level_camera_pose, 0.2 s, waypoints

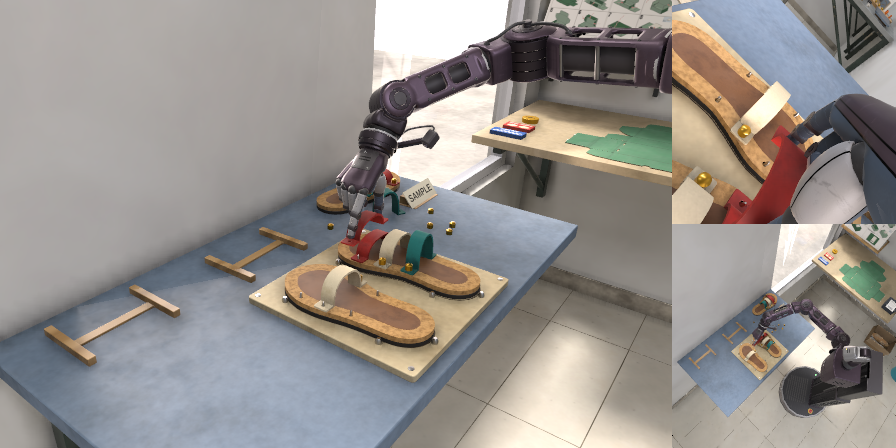R 55 415 856, 0 100 -2, -55 -1 -84, 51, tips 13 -4 104, 12 82 105, 5 38 52, -8 35 47, -18 35 43. Base. Camera 513, 1 44 90, 100 -2 0
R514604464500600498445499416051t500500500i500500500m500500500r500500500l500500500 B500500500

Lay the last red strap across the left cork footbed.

R504607453500600498440498420036t499513501i500488502l500501499
